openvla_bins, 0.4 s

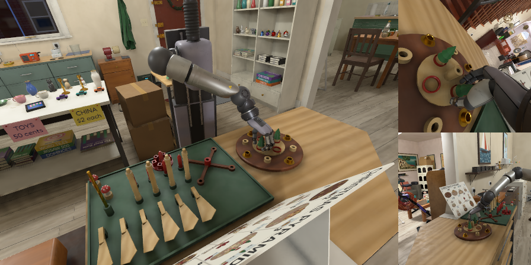R 237 45 709, 6 84 53, 73 32 -60, 36, tips 13 12 105, 18 61 106, 3 61 106, -11 55 103. Base. Camera 485, -7 -84 -54

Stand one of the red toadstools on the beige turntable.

128 128 128 128 128 128 174 128 128 128 128 130 128 128 130 128 128 133 128 128 128 128
